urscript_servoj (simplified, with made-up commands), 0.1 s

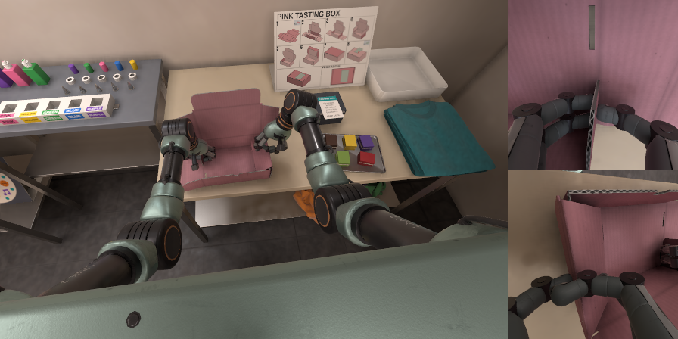R joints 30 -5 62 21 -92 -84, 572 -96 63, -2 43 -90, 5 90 43, 8, tips 0 -30 130, 12 -22 98, -12 12 150. L joints 26 -10 62 -3 -75 -87, 602 120 12, 22 -12 -97, 4 99 -12, 0, tips 0 10 129, 12 -5 131, -12 -5 132. Torso joints 803. Base. Camera 120 -8 746, 48 -6 -87, -13 -99 0
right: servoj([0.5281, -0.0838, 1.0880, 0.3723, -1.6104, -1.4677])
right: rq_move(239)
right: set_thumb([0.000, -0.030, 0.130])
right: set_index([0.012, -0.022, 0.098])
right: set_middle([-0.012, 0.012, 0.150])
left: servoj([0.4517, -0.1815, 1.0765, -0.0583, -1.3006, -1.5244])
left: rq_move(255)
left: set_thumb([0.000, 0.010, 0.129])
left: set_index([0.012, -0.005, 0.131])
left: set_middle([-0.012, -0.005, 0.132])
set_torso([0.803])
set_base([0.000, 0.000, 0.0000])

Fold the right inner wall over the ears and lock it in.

right: servoj([0.5218, -0.0773, 1.1029, 0.3820, -1.6185, -1.5260])
right: rq_move(255)
right: set_thumb([0.000, -0.026, 0.129])
right: set_index([0.012, -0.021, 0.098])
right: set_middle([-0.012, 0.002, 0.148])
left: servoj([0.4550, -0.1801, 1.0763, -0.0558, -1.3022, -1.5245])
left: set_thumb([0.000, 0.001, 0.123])
left: set_index([0.012, 0.003, 0.126])
left: set_middle([-0.012, 0.002, 0.128])
set_base([0.000, 0.000, 0.0002])
